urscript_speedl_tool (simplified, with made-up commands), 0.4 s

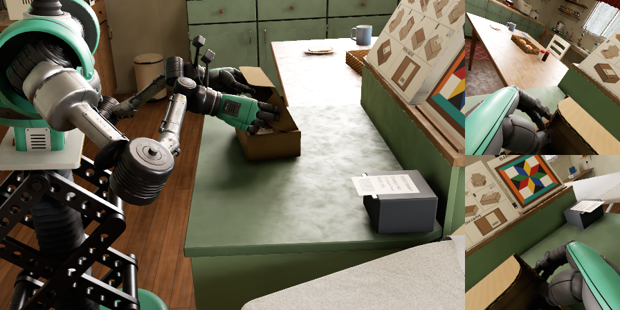R 68 445 1205, 65 46 60, 69 -1 -73, 4, tips 16 43 123, 27 63 127, 7 61 128, -10 43 56, -22 42 51. L 32 442 1392, 84 45 -30, -34 0 -94, 7, tips 16 -37 124, 27 -62 128, 7 -56 126, -10 -43 56, -22 -41 51. Base. Camera 567, -2 42 91, 100 5 0

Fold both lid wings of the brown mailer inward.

right: speedl(in_tool([-0.052, -0.005, 0.006, 0.12, 0.13, -0.08]), a=5)
right: rq_move(255)
right: set_thumb([0.000, 0.000, 0.000])
right: set_index([0.000, 0.000, 0.000])
right: set_middle([0.000, 0.000, 0.000])
right: set_ring([0.000, 0.000, 0.000])
right: set_little([0.000, 0.000, 0.000])
left: speedl(in_tool([-0.051, 0.005, 0.004, -0.12, 0.13, 0.06]), a=5)
left: rq_move(255)
left: set_thumb([0.000, 0.000, 0.000])
left: set_index([0.000, 0.000, 0.000])
left: set_middle([0.000, 0.000, 0.000])
left: set_ring([0.000, 0.000, 0.000])
left: set_little([0.000, 0.000, 0.000])
set_base([0.000, 0.000, 0.000])
